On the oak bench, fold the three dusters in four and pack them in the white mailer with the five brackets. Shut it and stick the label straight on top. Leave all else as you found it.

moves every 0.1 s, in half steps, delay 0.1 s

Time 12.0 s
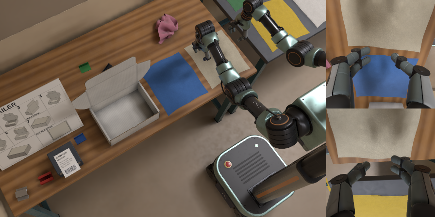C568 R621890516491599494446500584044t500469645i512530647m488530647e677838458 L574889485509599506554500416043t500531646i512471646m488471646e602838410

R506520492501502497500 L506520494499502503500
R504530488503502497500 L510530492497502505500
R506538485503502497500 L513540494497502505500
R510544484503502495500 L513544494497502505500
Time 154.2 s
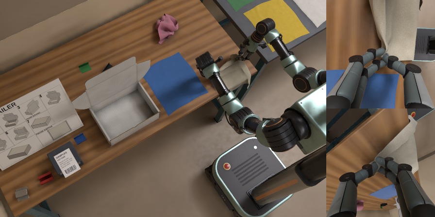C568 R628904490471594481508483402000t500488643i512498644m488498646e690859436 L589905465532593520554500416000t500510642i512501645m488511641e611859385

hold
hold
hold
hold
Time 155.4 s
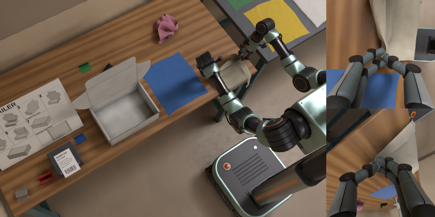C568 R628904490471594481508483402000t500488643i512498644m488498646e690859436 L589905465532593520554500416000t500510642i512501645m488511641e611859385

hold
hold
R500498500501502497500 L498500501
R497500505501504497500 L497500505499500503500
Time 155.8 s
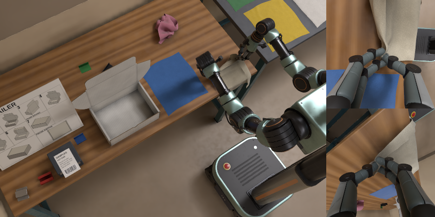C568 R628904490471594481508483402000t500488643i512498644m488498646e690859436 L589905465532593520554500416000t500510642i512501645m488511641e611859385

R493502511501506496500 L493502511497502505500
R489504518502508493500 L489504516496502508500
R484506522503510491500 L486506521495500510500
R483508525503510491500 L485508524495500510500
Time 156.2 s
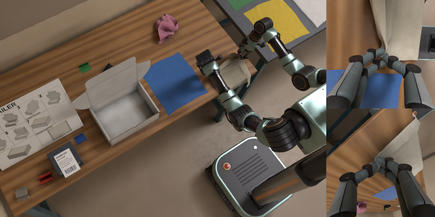C568 R626904492474595483503483401000t500488643i512498644m488498646e688858438 L588906467529594518554500416000t500510642i512501645m488511641e610858387

R483506526503512491500 L483506526495500510500
R485506526503512491500 L483506525495500510500
R486506521504510492500 L484506522495500510500
R489504518504508492500 L487506519495500510500
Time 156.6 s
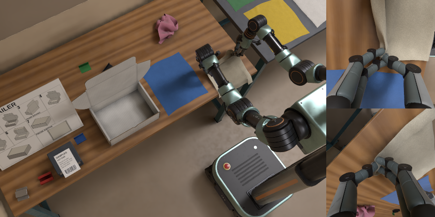C568 R623906498479597486494485401000t500488643i512498644m488498646e684853443 L584908473522596514554500416000t500510642i512501645m488511641e608853394

R494502513503506495500 L492502513
R496500508501504497500 L496500508499500503500
L498500501499500503500
R500496500
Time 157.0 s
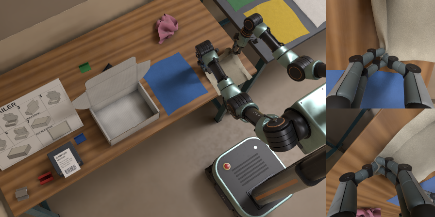C568 R621908501483598489489487402000t500488643i512498644m488498646e681850446 L582909476518598512554500416000t500510642i512501645m488511641e606849398

hold
hold
hold
R503500497500504500500 L503498495
R504502494497506499500 L504500492
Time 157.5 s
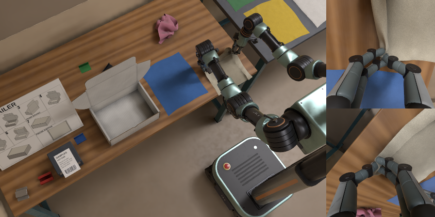C568 R621908502482598489488487402000t500488643i512498644m488498646e681850446 L581909477517598511554500416000t500510642i512501645m488511641e606849398

R506504492496510499500 L507502489501500497500
R507504489496514501500 L508504487503498497500
R511506488496518501500 L508506485503498497500
R511506488496518499500 L510504484501500497500
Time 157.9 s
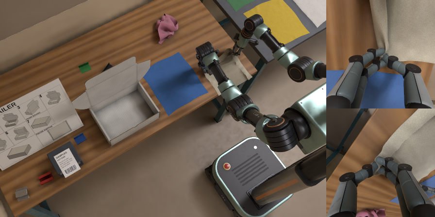C568 R622909500481597488480484403000t500488643i512498644m488498646e682851445 L583910475519597513554501416000t500510642i512501645m488511641e607851396

R508504491496514499500 L508502487501500497500
R504504492496508501500 L506502492
hold
hold
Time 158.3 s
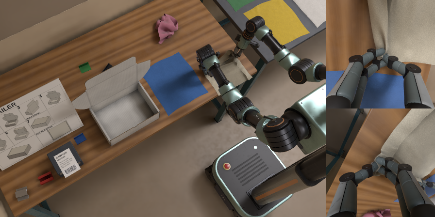C568 R623910499480597487472481406000t500488643i512498644m488498646e684853443 L584911473520597514555501416000t500510642i512501645m488511641e608853394

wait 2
Ri500483490 Lm500509494
Rt500515493i500492495m500490493 Lt500488494i500509494m500500499
Rt500500499i500510500m500509499 L501500497t500502500i500491500m500481504
Rt500490502i500522502m500519500 Lt500513503i500478502m500469505
Rt500487503i500524502m500523501 Lt500516504i500477502
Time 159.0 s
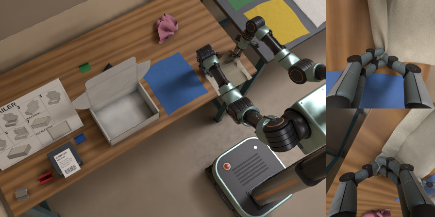C568 R623910499480597487472481406000t500488643i512503644m488502645e684853443 L584911473520597514555500416000t500510642i512496645m488505641e608853394

Rt500487503i500520502m500520502 Li500481501m500479503
Rt500495501i500509501m500510501 Lt500505501i500490500m500490501
Ri500502500 Li500498500
Rt500501500
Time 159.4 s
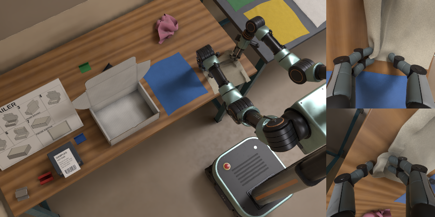C568 R623910499480597487472481406032t500475646i512524647m488523647e684853443 L584911473520597513555500416031t500525646i512475646m488478646e608853393

hold
Li500501500
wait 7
R502494499500504500500 L501494497
R502490499497508499500 L501488497499500498500
R503484497497514499500 L499478496501500497500
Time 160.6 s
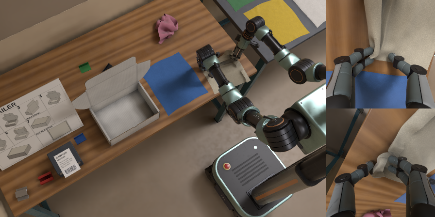C568 R623910499480597487471481406031t500476646i512524646m488523647e684853443 L584911473520597514554500416031t500524646i512476646m488477646e609853393

R504478499496520499500 L497468497501500497500
R503474497493526498500 L498464494501502497500
R502470499491530499500 L496460495503502495500
R502468499491530499500 L496462493
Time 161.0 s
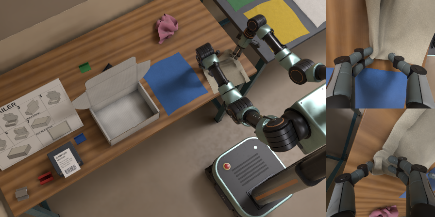C568 R623906499479597486459478412031t500476646i512524646m488523647e684853443 L583905472522597514554500416031t500524646i512476646m488477646e608853393

R504468501493530498500 L494464489501500497500
R510468497492530496500 L496466482501500497500
R518468492492530494500 L498468475
R528466489494532494500 L498468469501500497500
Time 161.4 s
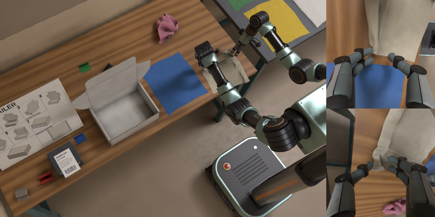C568 R624900499477596486440475424031t500476646i512524646m488523647e684853443 L582898470524596515554500416031t500524646i512476646m488477646e607854392

R537466484494530494500 L499472465
R540470481494528496500 L498476463501500497500
R537474484494524496500 L501480466
R529482486496516495500 L500486475
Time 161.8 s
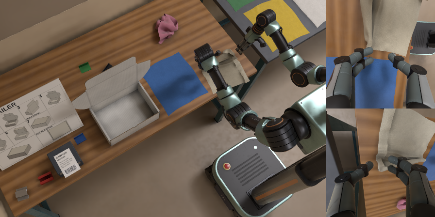C568 R631893496478597486423474442031t500476646i512524646m488523647e689857440 L582892463526595516554500416031t500524646i512476646m488477646e607857387

R520486491497510497500 L501492485
L499494492
hold
hold
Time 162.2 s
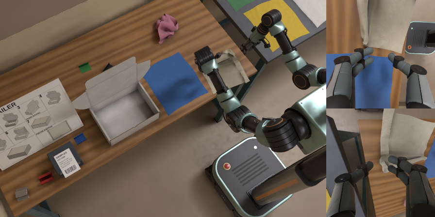C568 R635891494479597486419474448031t500476646i512524646m488523647e690858439 L582891460526595516554500416031t500524646i512476646m488477646e607858386

hold
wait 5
B496499500
B484496501
L503498497 B471493501
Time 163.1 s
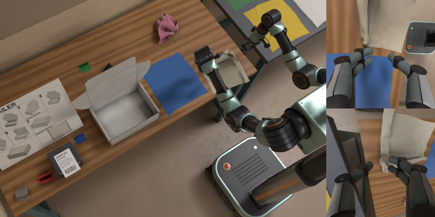C568 R635891494479597486419475448031t500476646i512524646m488523647e690858439 L582891460526595516554499416031t500524646i512476646m488477646e607858385

B465492501
R510492491 B471494501
B485497501
L492506507499500498500
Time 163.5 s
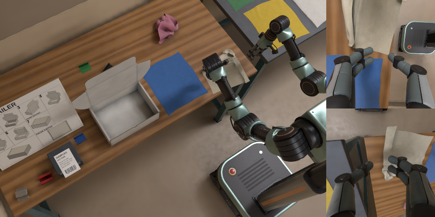C568 R644890484478597486419474447031t500476646i512524646m488523647e699858430 L592890450526595517554500416031t500524646i512477646m488477646e616858376

L487510513
hold
hold
hold
